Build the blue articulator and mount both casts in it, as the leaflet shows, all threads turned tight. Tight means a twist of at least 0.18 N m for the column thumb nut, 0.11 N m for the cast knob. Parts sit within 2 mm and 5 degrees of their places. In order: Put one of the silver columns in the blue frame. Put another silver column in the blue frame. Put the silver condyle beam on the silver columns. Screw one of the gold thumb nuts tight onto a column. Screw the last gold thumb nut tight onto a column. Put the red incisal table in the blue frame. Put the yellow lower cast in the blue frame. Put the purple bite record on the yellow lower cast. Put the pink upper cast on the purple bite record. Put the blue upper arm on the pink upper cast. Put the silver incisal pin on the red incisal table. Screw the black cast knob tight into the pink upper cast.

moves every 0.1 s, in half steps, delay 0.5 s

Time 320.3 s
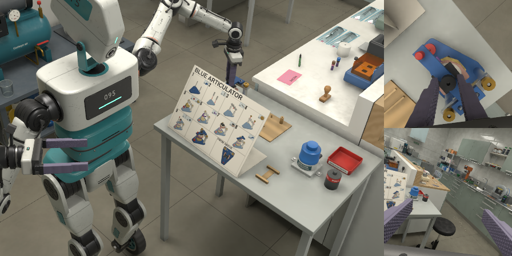C541 R439749502598507518519477405128e355814511 L562822708501600500469500595034e492727709

L500498500500404500500
L500498500500440500500
L500500500
hold
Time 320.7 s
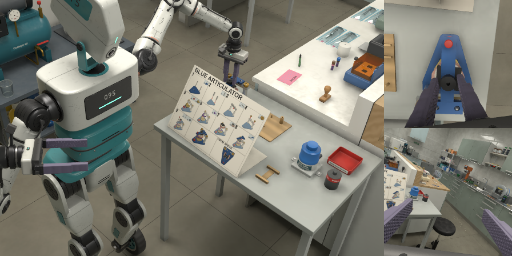C541 R439749502598507518519477405128e355814511 L562821708500600501416500554034e493723707

L500502500500500500500
hold
hold
L500500500500500500466
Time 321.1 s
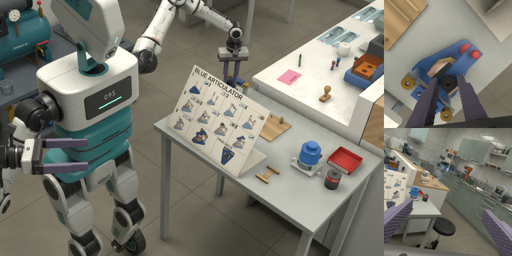C541 R439749502598507518519477405128e355814511 L562821707500600500401500483034e495720704

hold
hold
hold
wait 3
L500504500
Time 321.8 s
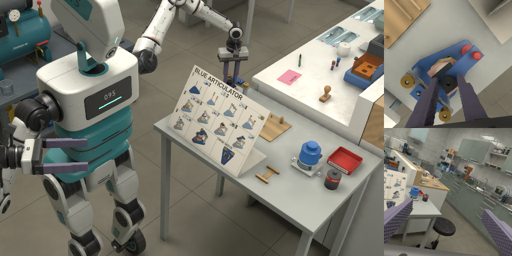C541 R439749502598507518519477405128e355814511 L562822708500600500402500482034e495720704

L500508500
L500510500
L500510500500508500500
L500510500500544500500
L500510500500582500500
L500510500500600500500
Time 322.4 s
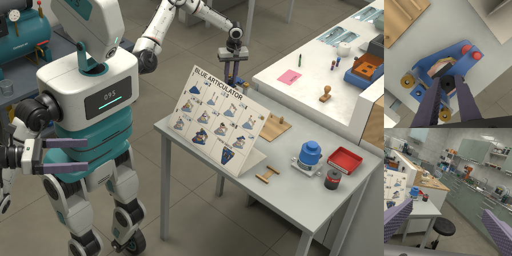C541 R439749502598507518519477405128e355814511 L562822708500600500402500482025e495720704

L500510500500604500500
L500510500502606501500
L500510500502606501500
L500510500500604500500
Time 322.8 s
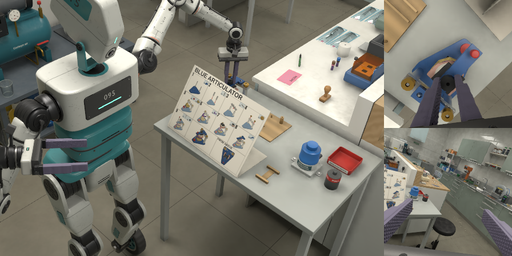C541 R439749502598507518519477405128e355814511 L562822708501600500400501495025e495721705

L500510500500604500500
L500510500502604501500
L500510500502604501500
L500510500502604501500
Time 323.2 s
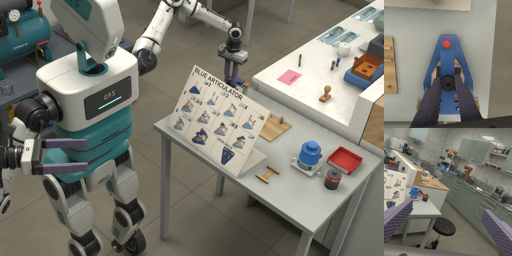C541 R439749502598507518519477405128e355814511 L562822708501600500418501558025e493726708

L500510500502606501500
L500510500500606500500
L500510500500604500500
L500510500503604499500
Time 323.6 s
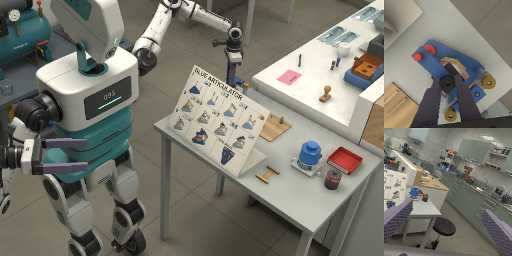C541 R439749502598507518519477405128e355814511 L562822707500600500492500600025e491730711

L500510500503606499500
L500510500500606500500
L500510500500604500500
L500510500500604500500
